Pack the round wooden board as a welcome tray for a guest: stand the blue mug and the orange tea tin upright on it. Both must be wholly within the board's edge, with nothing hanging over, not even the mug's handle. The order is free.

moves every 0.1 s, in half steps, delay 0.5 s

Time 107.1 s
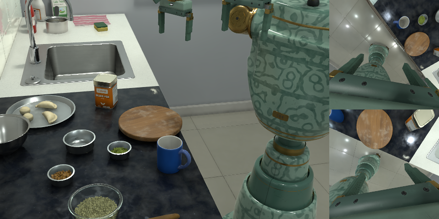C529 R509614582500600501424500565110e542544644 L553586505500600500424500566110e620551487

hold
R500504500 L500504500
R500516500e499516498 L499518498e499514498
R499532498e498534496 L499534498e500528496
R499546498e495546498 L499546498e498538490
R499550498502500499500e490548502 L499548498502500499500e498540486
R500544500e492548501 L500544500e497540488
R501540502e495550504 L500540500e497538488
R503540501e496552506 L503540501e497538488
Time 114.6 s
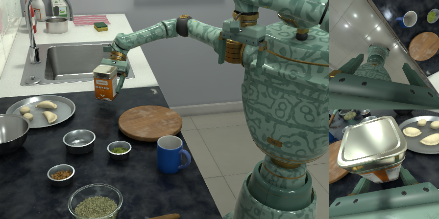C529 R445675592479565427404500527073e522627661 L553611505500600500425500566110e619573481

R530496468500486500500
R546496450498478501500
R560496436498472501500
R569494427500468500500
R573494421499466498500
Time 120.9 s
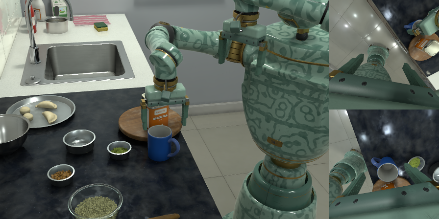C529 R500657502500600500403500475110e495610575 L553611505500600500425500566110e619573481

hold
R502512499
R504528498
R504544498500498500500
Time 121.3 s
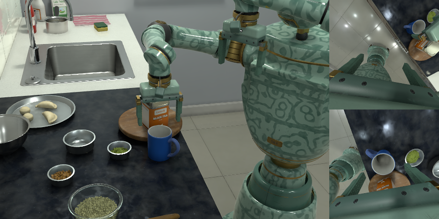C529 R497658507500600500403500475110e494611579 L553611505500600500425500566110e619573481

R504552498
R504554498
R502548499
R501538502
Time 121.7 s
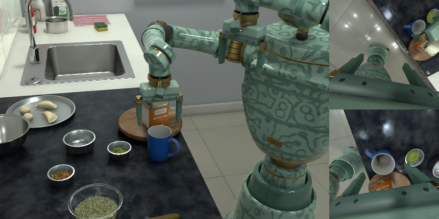C529 R497661507500600500403500475110e494612579 L553611505500600500425500566110e619573481

R501526502
R501512502
R500502500
hold
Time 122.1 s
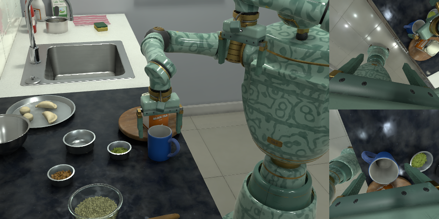C529 R498671506500600500403500474110e493617579 L553611505500600500425500566110e619573481

R503500501500500500460
R503500501500500500460
R500498500500500500460
hold
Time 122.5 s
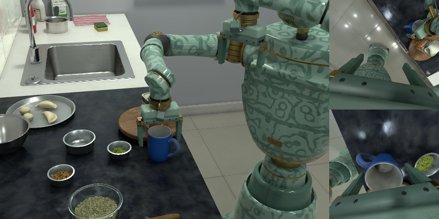C529 R498677506500600500403500474110e493621579 L553611505500600500425500566110e619573481

hold
hold
R501500502500500500460
R501500502500500500490
R501496502500500500490
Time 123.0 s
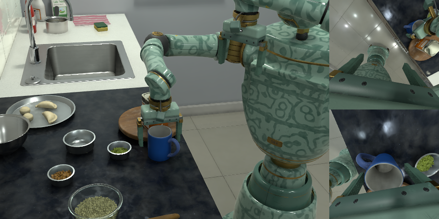C529 R498677506500600500403500474110e493621579 L553611505500600500425500566110e619573481

R501484502500500500490
R502468499
R502452499
R503442501
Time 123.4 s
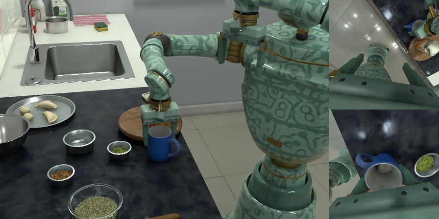C529 R498677506500600500403500474076e493621579 L553611505500600500425500566110e619573481

R503446501
R500460500
R500478500
hold
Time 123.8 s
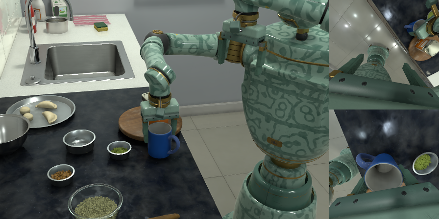C529 R498671506500600500404500474076e493618579 L553611505500600500425500566110e619573481

hold
hold
hold
R503480501
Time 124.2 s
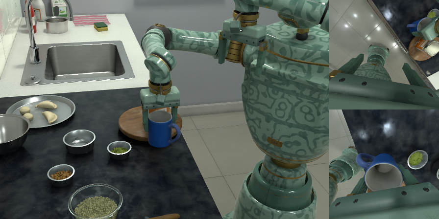C529 R498663506500600500403500474076e494614579 L553611505500600500425500566110e619573481

R500458500
R500434500
R500416504
R494406518500494500500
R486408534500484500500
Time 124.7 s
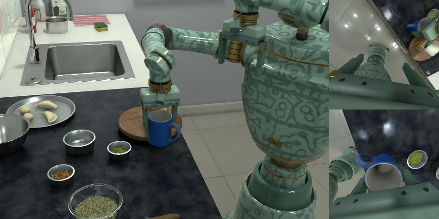C529 R498661506500600501404501474076e494612578 L553611505500600500425500566110e619573481

R474432557498474501500
R465460576498468501500
R461482586500464500500
R461494586502464499500
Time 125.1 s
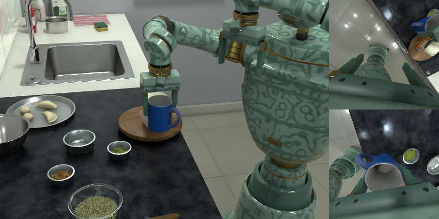C529 R497645508500600501404500472076e496603579 L553611505500600500425500566110e619573481

R462498585500464500500
R462500585500462500500e497518575
R461500588500462500500e503510575
R462502585500464500500e507512573
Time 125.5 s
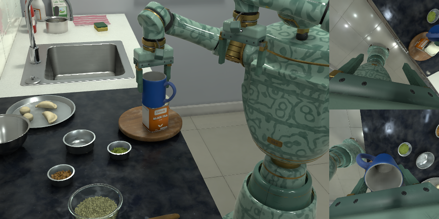C529 R491635520500600500411500454076e496601588 L553611505500600500425500566110e619573481

R462512584500464500500e509520572
R465530576500468500500e507530562
R481562547501480502500e502542547
R496588517503492501500e499546529
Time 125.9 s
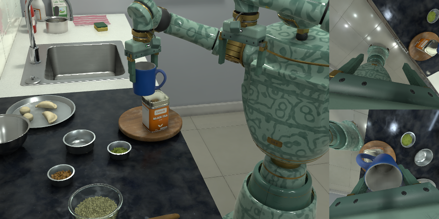C529 R481635541500600500430500429076e494605608 L553611505500600500425500566110e619573481

R503598501e497542519
R503596497e499542513 Le500502500
R504576498e500532511
R504556500
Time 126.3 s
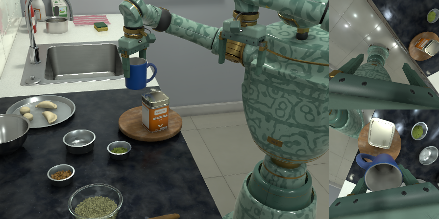C529 R474642556500600499448499415076e495612622 L553611505500600500425500566110e619573481

R504540498
R502526499
R503512501
hold
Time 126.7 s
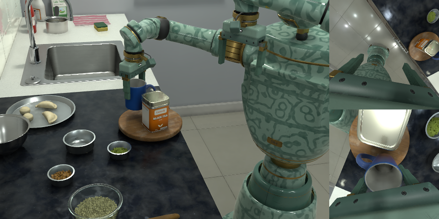C529 R475662556500600500449500414076e495619624 L553611505500600500425500566110e619573481

hold
hold
R501504502498500501534
hold
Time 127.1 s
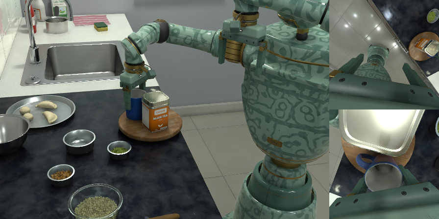C529 R475669556500600500449500414076e495623625 L553611505500600500425500566110e619573481

R500502500
hold
R502490499
R503476501
R503460501
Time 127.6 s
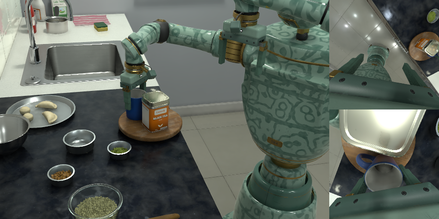C529 R475670556500600500449500414108e495623626 L553611505500600500425500566110e619573481

R502446499
R500432500
R496420502
R493418505
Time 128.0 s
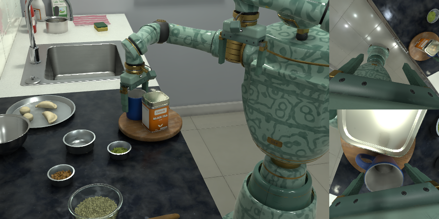C529 R475669556500600500449499414110e495623626 L553611505500600500425500566110e619573481

R487426510
R483440512
R485458511
R492476506
